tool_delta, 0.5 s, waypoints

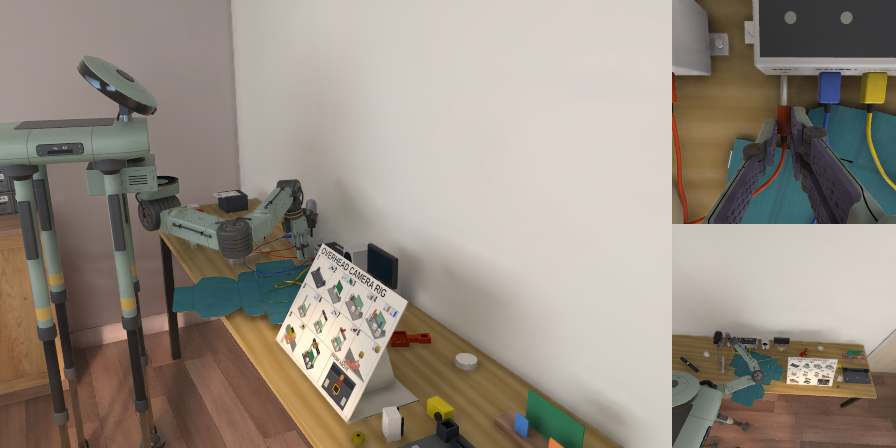R -122 750 1971, 16 98 9, 46 0 -89, 13. Base. Camera 796, 0 31 95, 100 0 0

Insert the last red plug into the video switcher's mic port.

R511500502500500500487 B500500500
